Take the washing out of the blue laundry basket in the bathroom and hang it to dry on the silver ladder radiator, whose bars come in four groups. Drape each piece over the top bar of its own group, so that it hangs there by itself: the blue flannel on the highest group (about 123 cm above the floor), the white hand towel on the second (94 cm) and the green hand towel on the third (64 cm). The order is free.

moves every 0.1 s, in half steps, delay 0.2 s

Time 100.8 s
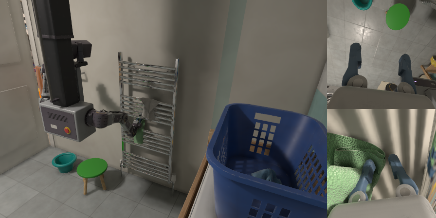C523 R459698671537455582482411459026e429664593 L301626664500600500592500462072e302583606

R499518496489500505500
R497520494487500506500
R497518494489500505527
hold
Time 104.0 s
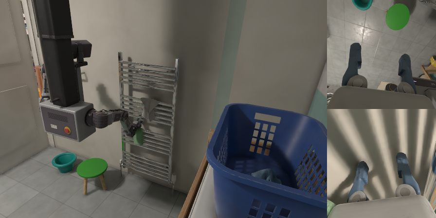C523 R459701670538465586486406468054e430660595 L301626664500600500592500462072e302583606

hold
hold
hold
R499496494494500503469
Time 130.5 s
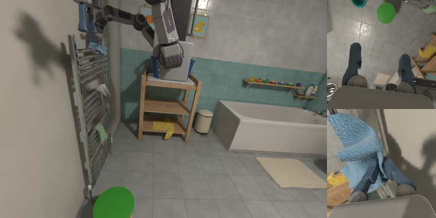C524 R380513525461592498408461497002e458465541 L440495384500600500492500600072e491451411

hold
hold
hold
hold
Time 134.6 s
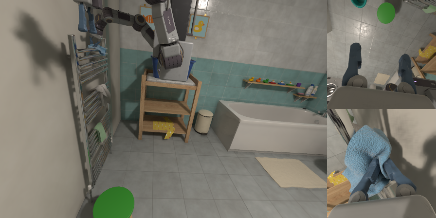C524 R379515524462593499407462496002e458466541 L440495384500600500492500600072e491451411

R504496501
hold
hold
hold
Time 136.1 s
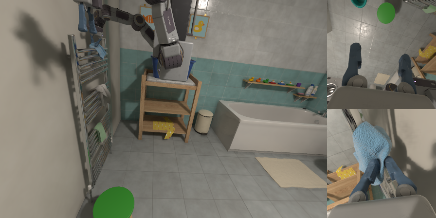C524 R383512525472596499404472496012e457466535 L440495384500600500492500600072e491451411

hold
hold
hold
hold
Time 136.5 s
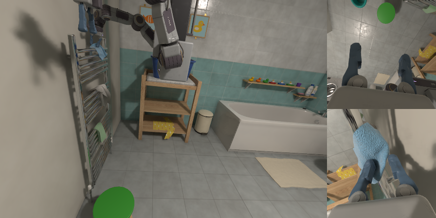C524 R383512525473596499404473496026e457466535 L440495384500600500492500600072e491451411

hold
R500492500
R502482501
R502474501
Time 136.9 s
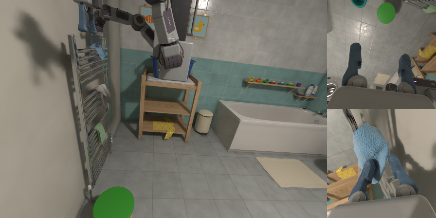C524 R383512525473596499404473496026e457466535 L440495384500600500492500600072e491451411

R503468499
R507456500
R514442500502500501540
R528430502502500501540
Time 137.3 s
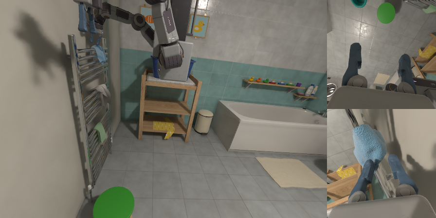C524 R383507525473596498404473496026e458466533 L440495384500600500492500600072e491451411

R544428503499500502540
R573442503498502503540
R600462505498500506538
R616476504500500507500
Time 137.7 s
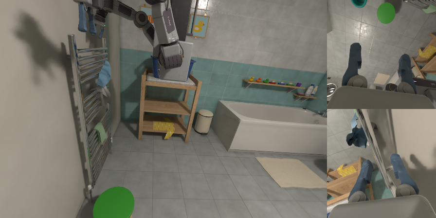C524 R389495525471596498404471496038e462462530 L440495384500600500492500600072e491451411

R616484504503498507500
R591488501501498506500
R562494501
R533498501500500500500
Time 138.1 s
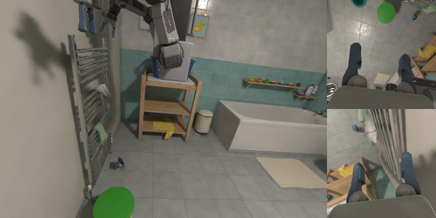C524 R405491526467595498406467497069e477452545 L440495384500600500492500600072e491451411

hold
R504500501
R502500501500500500500
R500500500
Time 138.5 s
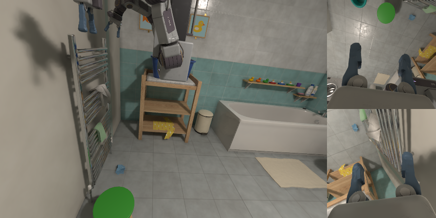C524 R414490526466594498406466496072e483450551 L440495384500600500492500600072e491451411

hold
hold
hold
hold
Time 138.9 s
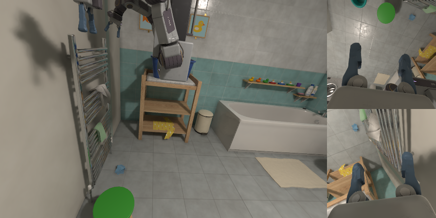C524 R414490526466594498406466496072e483450551 L440495384500600500492500600072e491451411

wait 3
B499498504
B498496511
B497494520
B495492528
B494490535
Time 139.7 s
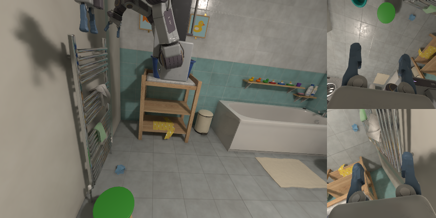C524 R413490525466594498406466495072e482450552 L442495383500600500491500600072e492451411

B493488541
B492485548
B491483555
B490482561
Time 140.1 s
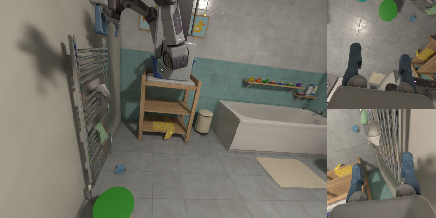C524 R412490519466594495407466486072e478450552 L454495380500600500481500598072e502451413

B489481565
B488479570
B488477574
B488476578
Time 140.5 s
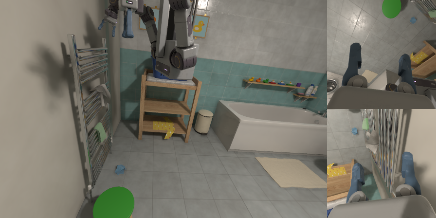C524 R410490508468594490410466472072e469450551 L473495378500600500466500594072e518451419

B487475581
B487475583
B487475584
B487475584
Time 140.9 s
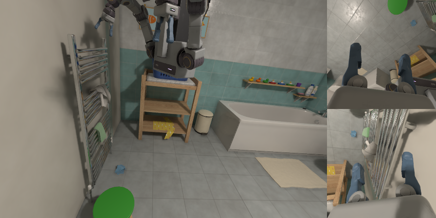C524 R412490491471594482421466450072e459450548 L506495382500600500443500582072e536451431

B487474584
B487474583
B487475581
B487476579
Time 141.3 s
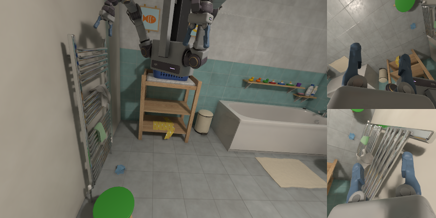C524 R416490477476594476434466433072e449450542 L532495391500600500427500568072e553451448

B487477576
B488478573
B489480568
B490481563
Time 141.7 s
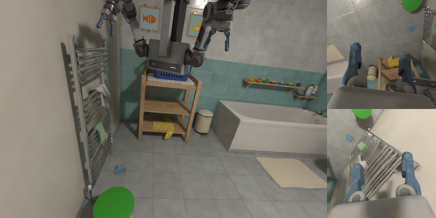C524 R426490463483594470454466418072e441450535 L561495410500600500411500546072e565451468

B491483557
B492484552
B492486545
B493489538
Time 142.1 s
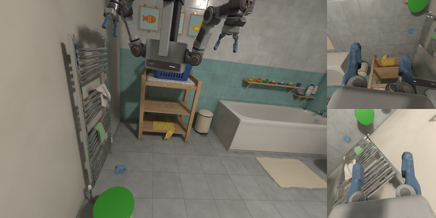C524 R435490454489594468470466411072e436450527 L577495428500600500404500528072e570451485

B495491531
B496493524
B497495516
B499498508
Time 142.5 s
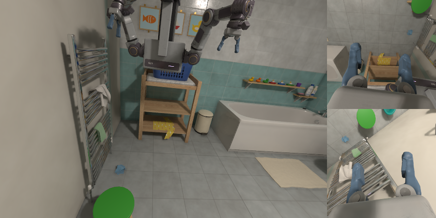C524 R442490449493594467481466408072e434450522 L586495441500600500401500516072e572451497

hold
hold
hold
hold
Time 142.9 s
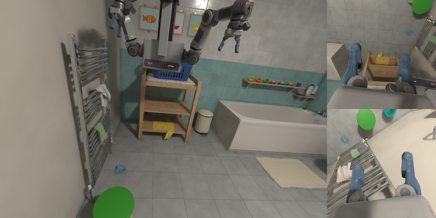C524 R443490448494594466484466407072e433450521 L588495444500600500401500513072e572451499

hold
R500512500
R500530500503500499500
R501560503
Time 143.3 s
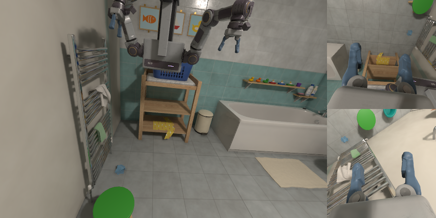C524 R443490448494594466484466407072e433450521 L588495444500600500401500513072e572451499

R501588503506500499500
R502612504508500498500
R502624504508500498472
R501630506508500498500
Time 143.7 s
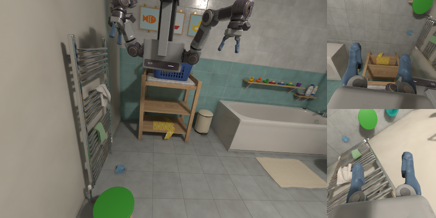C524 R443499448494595468484467407072e428453520 L588495444500600500401500513072e572451499

R501632506508500498500
R501632506509500497500
R501632506509502497500
R501632506508502498500
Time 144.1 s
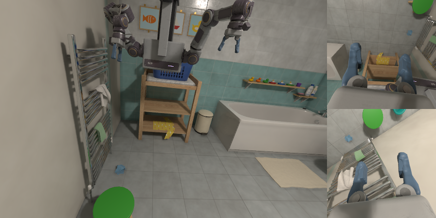C524 R444525449495596474484473405053e420459513 L588495444500600500401500513072e572451499

R500632507508500498500
R501632513507500497500
R500632517507500497500
R502630526508500498500
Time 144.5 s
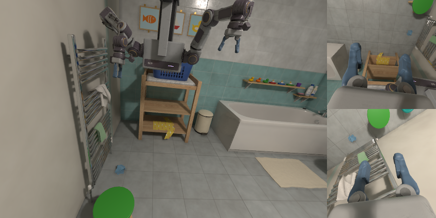C524 R444546449496598479483478404044e417468505 L588495444500600500401500513072e572451499

R504628534508500498500e492568456
R504624544508500498500
R503622553506500499500
R504618561506500499500
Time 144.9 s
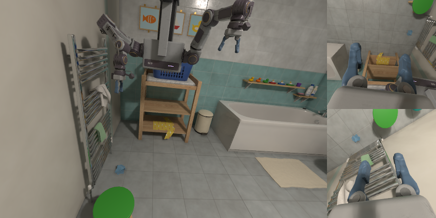C524 R445572454497599484482484403044e416478496 L588495444500600500401500513072e572451499

R506614569506500499500
R508608578506500499500
R509602583506500499500
R510598589506500499500
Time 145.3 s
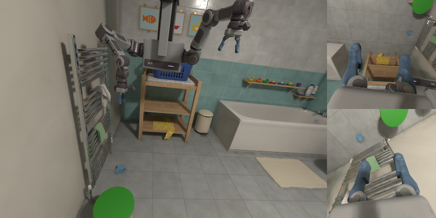C524 R446593465498599488482488402044e415491490 L588495444500600500401500513072e572451499

R509594593506500499500
R508590598506500499500
R510588599506500499500
R510588599506500499500
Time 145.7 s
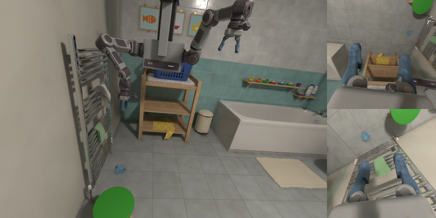C524 R447608479498600491482491402044e415504486 L588495444500600500401500513072e572451499

R510590599504500498500e504598512
R508590598504500498500e504598519
R508588598506500499500e506598526
R508588598506500499500e513596531
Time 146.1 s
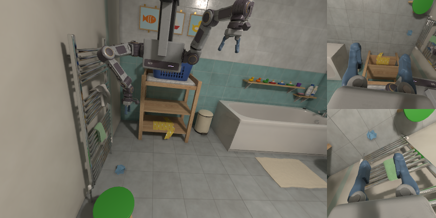C524 R449627498499600495482495402044e416520486 L588495444500600500401500513072e572451499

R511588597504500498500e520594535
R509584593504500498500
R507574585504500498500
R507556565504500498500
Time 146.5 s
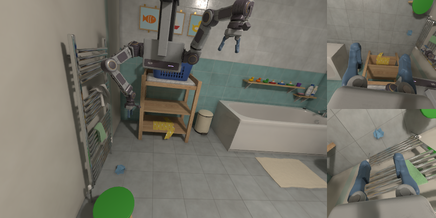C524 R451643515499600498482498402044e419538491 L588495444500600500401500513072e572451499

R504538544
R504520522
hold
hold
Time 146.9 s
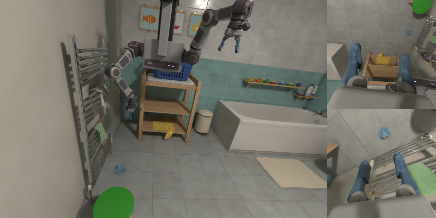C524 R452652526500600500482500402044e423549497 L588495444500600500401500513072e572451499

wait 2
R500502500 L500504500e502504501
R498508499 L500510500e502510501
R498516499e498518499 L500518500e502518501
R500526500e500526500 L500524500e502526501
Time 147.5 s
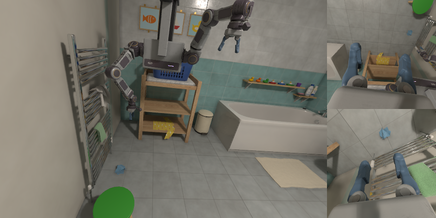C524 R452653527500600500482500402044e423551498 L588495444500600500401500513072e572451499

R500534500e500534500 L500532500e502534501
R500540500e500540500 L500540500e502542501
R500546500e500548500 L500548500e500548500
R500554500e502552501 L500554500e495552497
